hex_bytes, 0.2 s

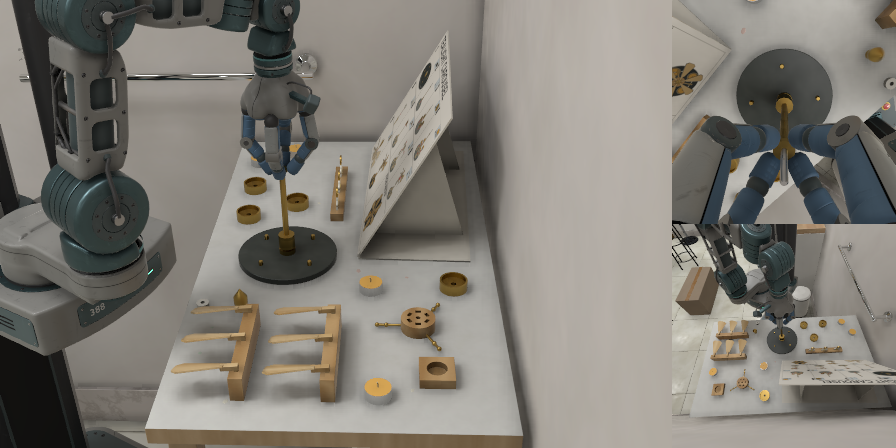R -109 623 1228, 1 100 0, -99 1 12, 17, tips 0 -18 158, 19 0 158, 0 18 159, -17 0 158. Base. Camera 803, -2 52 86, 100 3 0

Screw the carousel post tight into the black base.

7FD7FE7FB801804CF9FF68008F177269C80070D8006BB70893A800707800800800
